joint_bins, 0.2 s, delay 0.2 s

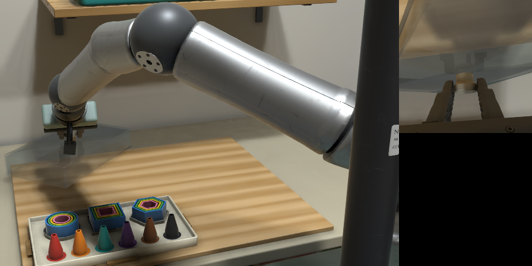R joints -58 61 -39 71 -11 19 61, 729 368 87, 76 -7 -65, 9 100 0, 29. Torso joints 515. Base. Camera -519 507 537, 88 -32 -35, -34 -94 0

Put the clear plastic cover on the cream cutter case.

101 121 108 154 130 134 147 53 128 128 128 128
